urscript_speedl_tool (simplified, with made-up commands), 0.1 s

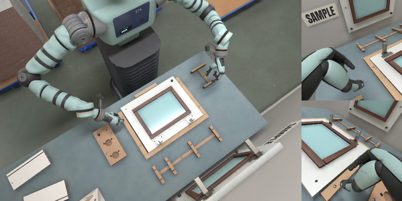R -159 952 253, 28 90 33, 77 0 -64, 16, tips 12 19 104, 13 59 105, 5 37 63. L 315 877 449, -41 87 -27, -55 0 84, 19, tips 12 -17 105, 13 -61 105, 6 -37 62. Base. Camera 1027, 0 94 34, 100 0 0

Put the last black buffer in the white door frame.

right: speedl(in_tool([-0.222, -0.054, -0.113, 0.00, 0.20, -0.04]), a=5)
right: rq_move(204)
right: set_thumb([0.000, 0.000, 0.000])
right: set_index([0.000, 0.000, 0.000])
right: set_middle([0.000, 0.000, 0.000])
left: speedl(in_tool([0.000, 0.000, 0.000, 0.00, 0.00, 0.00]), a=5)
left: rq_move(194)
left: set_thumb([0.000, 0.000, 0.000])
left: set_index([0.000, 0.000, 0.000])
left: set_middle([0.000, 0.000, 0.000])
set_base([0.000, 0.000, 0.00])
